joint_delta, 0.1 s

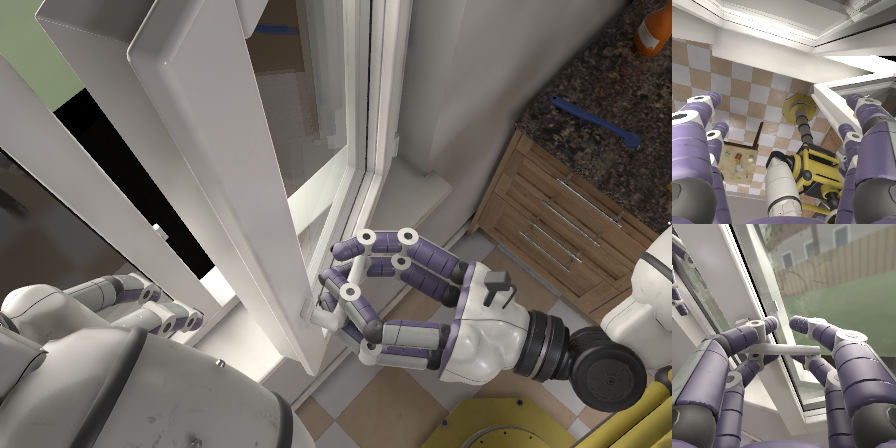R joints 152 7 -101 120 -137 61 46, 540 255 1500, 82 58 0, 55 -78 -29, 17, tips 29 -21 234, 29 21 235, -29 22 235, -29 -21 234. L joints 163 -4 141 53 15 115 -96, 551 552 1608, 0 0 -100, 42 -91 0, 202, tips 29 117 235, 29 -117 234, -29 -117 234, -29 117 234. Torso joints 614. Camera 350 366 2254, 32 -18 -93, -57 -82 -3

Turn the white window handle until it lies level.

R509514498491506477370499t500500500i500499500m500503501r500500500 L501498500505500498499500 T502
